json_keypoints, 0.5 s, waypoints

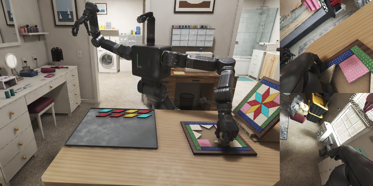R 341 -392 475, 0 0 -100, 100 0 0, 96, tips 15 -12 123, 21 106 124, 4 106 125, -13 107 122, -28 104 102. L 310 682 25, 4 -4 -100, -74 -67 0, 21, tips 16 -21 106, 17 -70 108, 6 -43 71, -10 -41 63, -21 -40 57. Base. Camera 1059 851 514, -69 -63 -35, -67 74 1
{"right": {"points": [341.3, -392.2, 595.0, 283.3, -392.2, 475.0, 399.3, -392.2, 475.0], "thumb": [14.9, -12.0, 123.1], "index": [21.1, 105.6, 124.2], "middle": [3.9, 106.3, 125.3], "ring": [-12.5, 106.7, 121.6], "little": [-28.2, 104.4, 102.2]}, "left": {"points": [305.0, 687.0, 145.1, 294.7, 668.2, 25.3, 325.0, 695.4, 25.3], "thumb": [16.3, -21.2, 106.3], "index": [16.8, -70.4, 107.8], "middle": [6.0, -43.3, 70.5], "ring": [-9.8, -40.7, 62.8], "little": [-21.1, -40.1, 56.8]}, "base": [0.0, 0.0, 0.000]}

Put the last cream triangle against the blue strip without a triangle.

{"right": {"points": [341.0, -392.3, 595.1, 283.0, -392.2, 475.1, 399.0, -392.2, 475.1]}, "left": {"points": [309.5, 683.3, 143.2, 296.8, 667.3, 23.4, 325.6, 693.8, 23.2], "thumb": [16.3, -22.1, 106.5], "index": [16.7, -69.6, 107.7], "middle": [6.0, -43.3, 70.4], "ring": [-9.8, -40.6, 63.1], "little": [-20.7, -40.2, 56.7]}, "base": [-0.1, 0.1, 0.000]}
